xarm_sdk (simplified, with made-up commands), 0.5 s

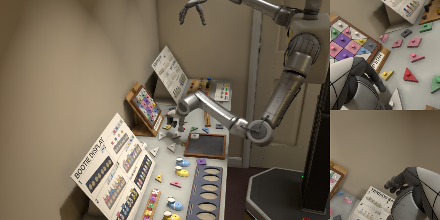R 625 -11 518, 5 0 -100, 100 0 5, 104, tips 9 -10 133, 25 112 135, 7 113 135, -11 113 131. L 632 316 45, 4 -4 -100, -83 55 -5, 14, tips 16 -29 122, 18 -73 124, 7 -47 79, -11 -43 71. Camera 195 1583 880, 32 -82 -47, -94 -33 -6
right.set_servo_cartesian([624.6, -11.0, 518.5, 177.0, 0.0, 90.1])
right.set_gripper_position(850)
right.move_thumb(8.8, -9.9, 133.1)
right.move_index(24.9, 112.2, 134.9)
right.move_middle(6.5, 112.7, 135.3)
right.move_ring(-11.4, 113.1, 131.4)
left.set_servo_cartesian([632.2, 315.6, 45.2, -177.0, -0.6, -123.8])
left.set_gripper_position(114)
left.move_thumb(16.2, -29.4, 122.1)
left.move_index(17.7, -72.6, 123.8)
left.move_middle(6.9, -46.6, 79.5)
left.move_ring(-11.2, -43.2, 71.2)

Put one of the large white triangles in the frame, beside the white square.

right.set_servo_cartesian([624.4, -10.8, 518.4, 177.0, 0.0, 90.1])
left.set_servo_cartesian([635.7, 315.7, 26.6, -176.8, -0.2, -119.9])
left.set_gripper_position(113)
left.move_thumb(16.4, -30.2, 122.1)
left.move_index(17.8, -71.8, 123.8)
left.move_middle(6.8, -46.6, 78.8)
left.move_ring(-11.2, -43.2, 71.3)
